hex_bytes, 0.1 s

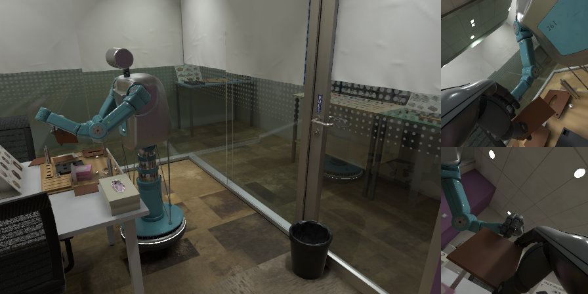R -968 557 1779, 43 41 -81, 7 -90 -43, 93, tips 15 -7 124, 21 102 125, 4 99 126. L -921 515 1762, -7 91 41, 10 41 -90, 30, tips 15 -24 125, 21 -69 126, 4 -69 125. Base. Camera 1517, -1 34 94, 100 2 0

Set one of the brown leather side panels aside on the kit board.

8008008008008008002FB8008008008008008008008008007FF7FE809800800800AFF800800800800800800800800800800800800
